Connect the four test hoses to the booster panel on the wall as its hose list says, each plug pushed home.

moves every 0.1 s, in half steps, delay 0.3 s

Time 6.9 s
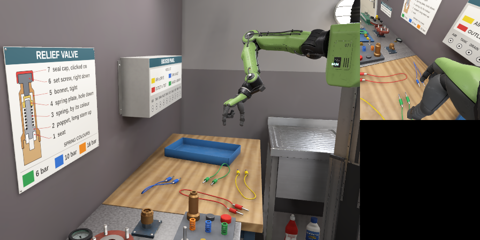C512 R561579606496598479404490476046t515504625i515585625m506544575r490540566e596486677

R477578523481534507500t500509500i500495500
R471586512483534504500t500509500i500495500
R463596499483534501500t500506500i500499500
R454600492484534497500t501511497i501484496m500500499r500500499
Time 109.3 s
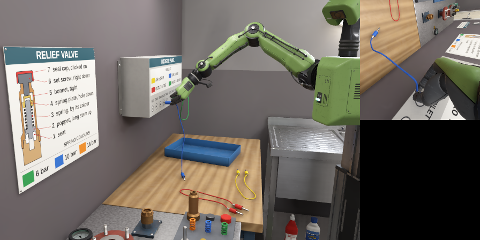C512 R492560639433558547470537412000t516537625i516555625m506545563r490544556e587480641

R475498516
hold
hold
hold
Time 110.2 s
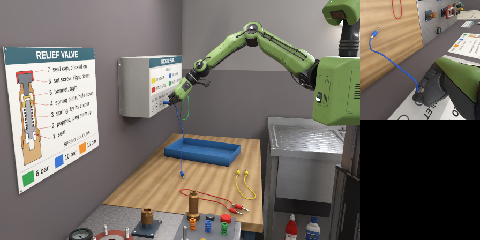C512 R490560639434557549471540413000t516535625i516554625m506545563r490544556e584480638

R500498500499500501500t500497499i499504500
Rt500492499i499511500m500499503r500499503
R491492495500500500500t499493499i498513500m500498504r500499505
R485484492t499496500i499509500m500499507r500499505
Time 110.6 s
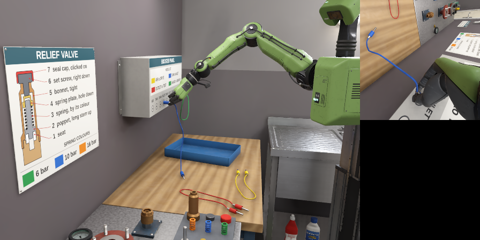C512 R490560639433558547470537412003t517533625i517556625m506545563r490544556e587479640

R488486492i499503500r500499505
Ri500499500m500500503r500499504
Rt499501500m500500502r500498504
R500500500m500500502
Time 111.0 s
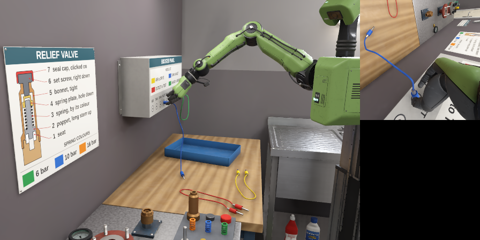C512 R488558638434558548469537412015t516526624i515568625m506543569r490542561e586478638

R500496500t500499500i500501500m500500502
R507470498489500504500t500498500m500500502
R517442496479500506500
R524430494471502506500m500501502
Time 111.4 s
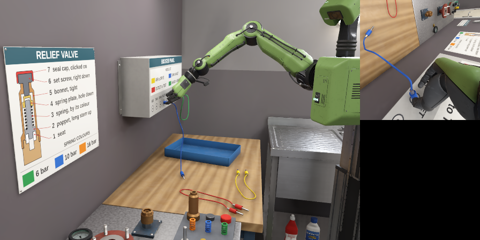C512 R488557638434558548469537412014t515527624i515568625m507543572r490540565e585478638

R526438491466506505500
R520458486466512499500
R515478484466516494500
R510492482468518491500
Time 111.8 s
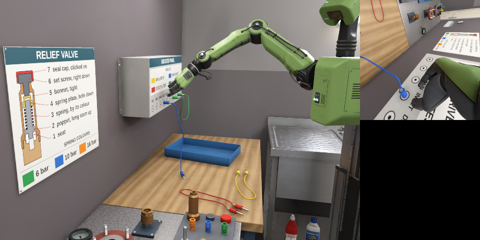C512 R492547636432562539467522408016t515525624i515569625m507543574r490540565e593476643

R510500482470520489500
R510502482471520488500
R509506484471522488500
R509508484471522488500
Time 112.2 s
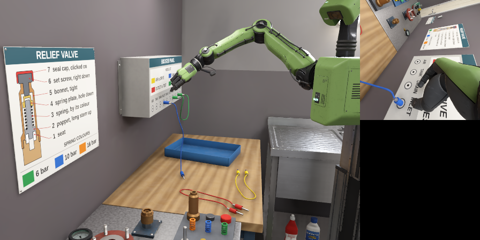C512 R495543633439573531457502410017t515525624i515569625m507544574r490540565e598475646

R509510481471522488500
R509510484472522486500
R509512484472522486500
R509512484472522486500
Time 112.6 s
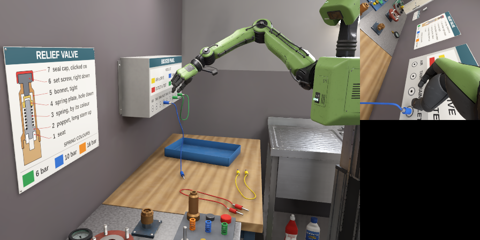C512 R497544629450584523443489419017t515525624i515569625m507544574r490540565e598475646

R510512482472522486500
R510512482472520486500
R509512484472522486500
R509512484472522486500
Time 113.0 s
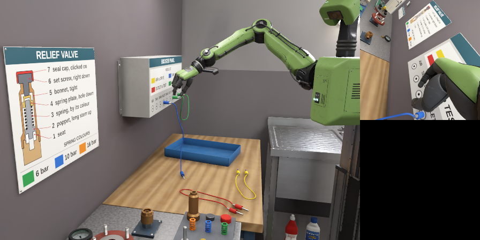C512 R500547625462592513429480433017t515525624i515569625m507544574r490540565e598475646

R509514484472522486500
R509514484472522486500
R510514485472522486500
R509514487475520486500
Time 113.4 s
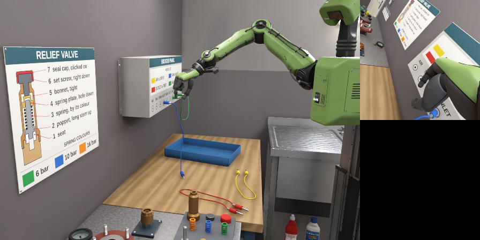C512 R502550621473596499417476449017t515525624i515569625m507544574r490540565e598475646

R509512487477518487500
R508510488481516488500
R505508491485512492500
R502504494493506496500
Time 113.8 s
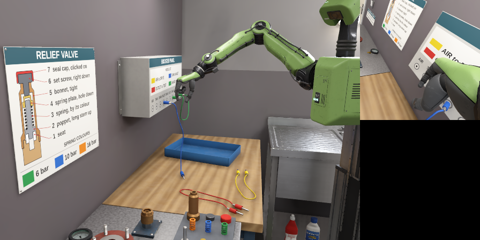C512 R504553618481597485408477467017t515525624i515569625m507544574r490540565e597476647

hold
hold
hold
R500500500
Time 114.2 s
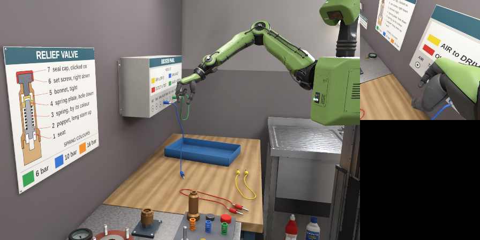C512 R505554616484596477405479476017t515525624i515569625m507544574r490540565e597477647

R500506500e501510501
R500516500e501520501
R500524500e500528500
R499530499e500532500
R499538499e500540500
R499546499e500546500
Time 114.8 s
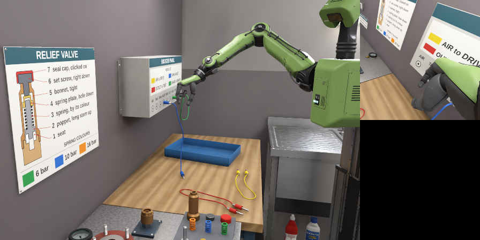C512 R506557616484596477405479476017t515525624i515569625m507544574r490540565e597479647

R500552500e499548501
R500558500e497550500
R500556500e497550500
R499552499e499548501
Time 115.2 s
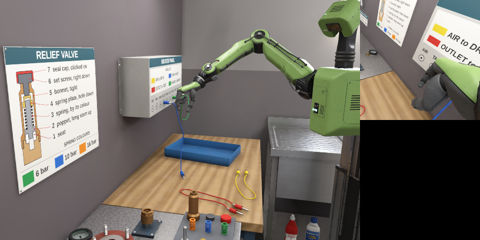C512 R505565616484596477405479476017t515525624i515569625m507544574r490540565e597487647

R499546499e500546500
R499548499e500546500
R499548499e500546500
R499550499e500548500
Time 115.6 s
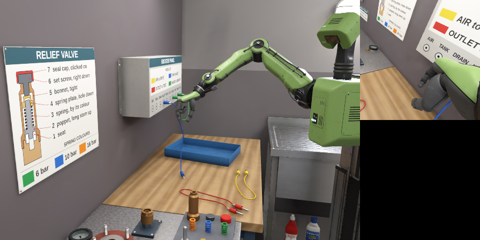C512 R506576616484596478405479476017t515525624i515569625m507544574r490540565e597497647

R499548499e500546500
R499548499e500548500
R499548499e500548500
R499548499e500548500
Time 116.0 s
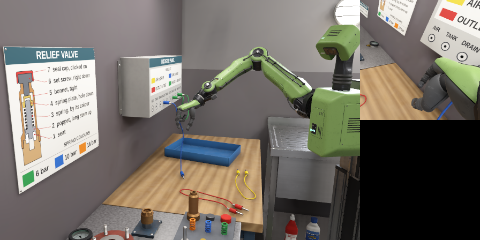C512 R506586616484596478405479476017t515525624i515569625m507544574r490540565e597507647

R499548499e500548500
R499548499e500548500
R499548499e500548500
R499548499e500548500
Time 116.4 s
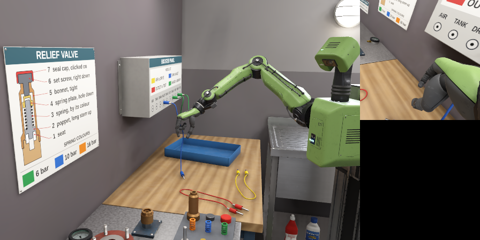C512 R506596616484596478405479476017t515525624i515569625m507544574r490540565e597517647

R499548499e500546500
R499546499e500546500
R499546499e500546500
R499548499e500548500
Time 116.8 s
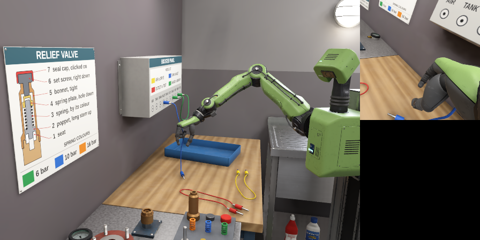C512 R506606616484596478405479476017t515525624i515569625m507544574r490540565e597527647

R499548499e500548500
R500548500e500548500
R499548501e501548501
R497550500e500548500
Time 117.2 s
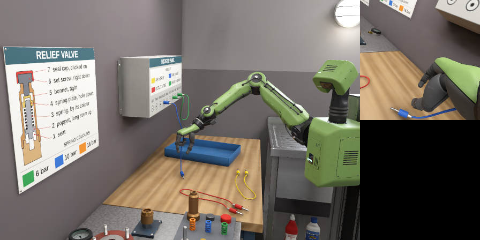C512 R506616616484596478405479476017t515525624i515569625m507544574r490540565e597537647

R499548499e500546500
R499542499e501546501
R499534499e504544501
R500526500e503532500
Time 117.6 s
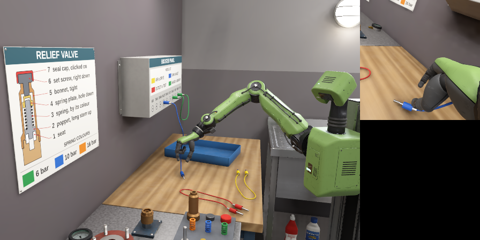C512 R505626616484596478405479476017t515525624i515569625m507544574r490540565e597547647

R500518500e501520501
hold
R501504499
hold
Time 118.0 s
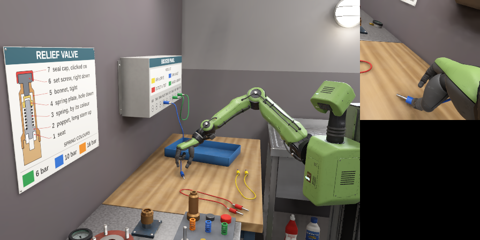C512 R505633616484596477405479476017t515525624i515569625m507544574r490540565e597556647

hold
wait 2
R501500501497502500500
hold
R501500501499500501500
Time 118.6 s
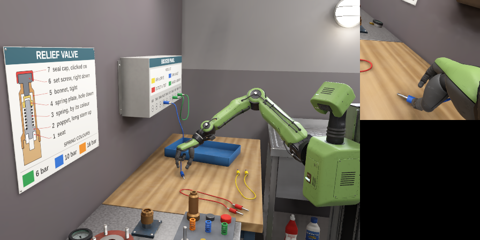C512 R505634616484596477405479476017t515525624i515569625m507544574r490540565e597557647

hold
hold
R497508500501500493500
R493518502502502486500
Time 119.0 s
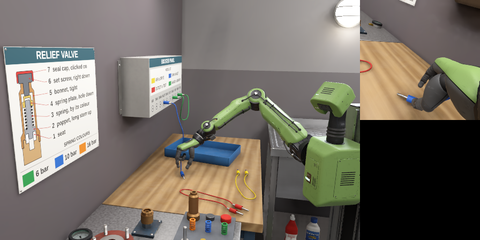C512 R506634616484596476405478476017t515525624i515569625m507544574r490540565e598557648

R492528501503502479500
R493532499503502479500
R496530499503502484500
R497524500502502489500
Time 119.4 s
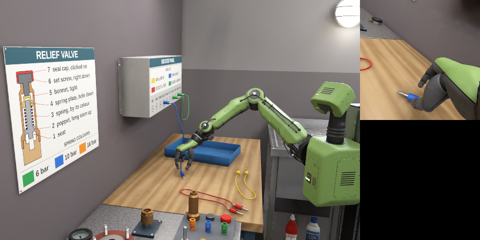C512 R505636617490597477404484477017t515525624i515569625m507544574r490540565e595557646

R499514499
hold
R500500500500500500500
hold
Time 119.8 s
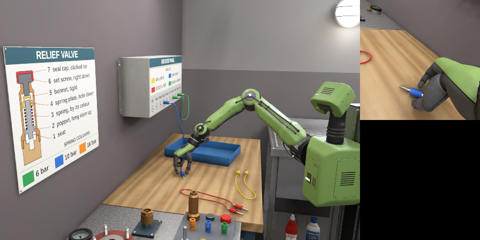C512 R505642617501598479403496478017t515525624i515569625m507544574r490540565e589557640

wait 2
Rt500505500i500496500
hold
Rt500505500i500496500
Rt500504500i500496500
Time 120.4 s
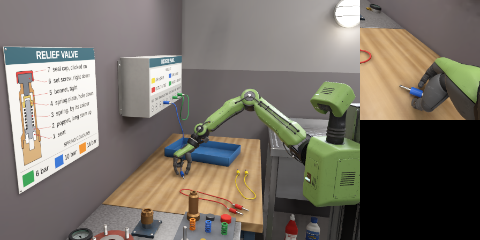C512 R505642617501598479402496478016t515525624i515569625m507544574r490540565e588557640

Rt500504500i500496500
Rt500504500i500496500
Rt500504500i500496500
Rt500500499i500499500
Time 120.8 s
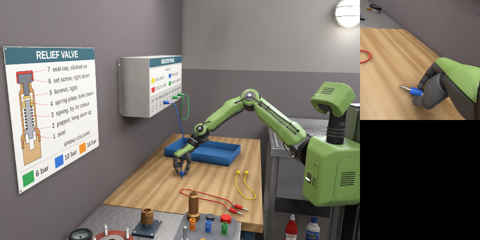C512 R505642617501598479402496478007t515531624i515563625m507544574r490540565e588557640

Rt500505498i501495498m500500499
Rt501511496i502489496m500500497r500500497
Rt501514496i502487496
Ri502488496m500500497r500500497
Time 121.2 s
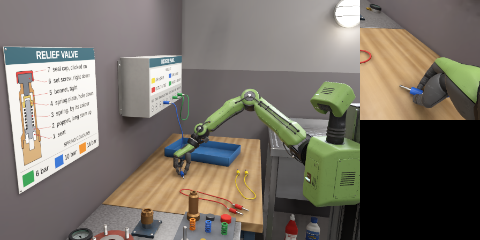C512 R505642617501598479402496478005t515533624i515561626m507544574r490540565e588557640

Rm500500497r500500497
Rm500500497
Rm500500497r500501497
hold
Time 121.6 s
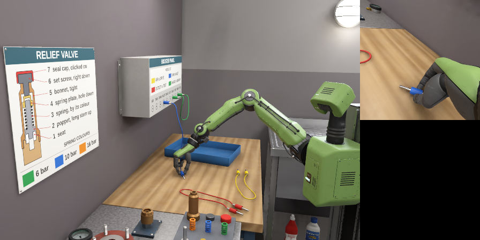C512 R505642617501598479402496478003t515535624i516560625m507544571r490540562e588557640

Rm500500497r500501497
hold
Rm500500497r500501498
hold
Rm500501497r500501499
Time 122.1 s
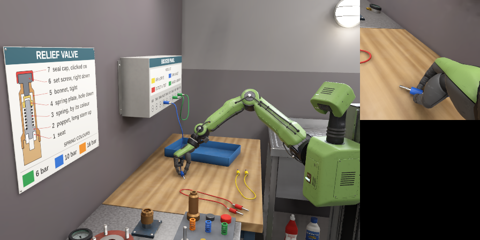C512 R505642617501598479402496478003t515534624i516560625m507544566r490541558e588557640

hold
hold
R502480504496498510500
R504460504496496520500
R506440490496494523500
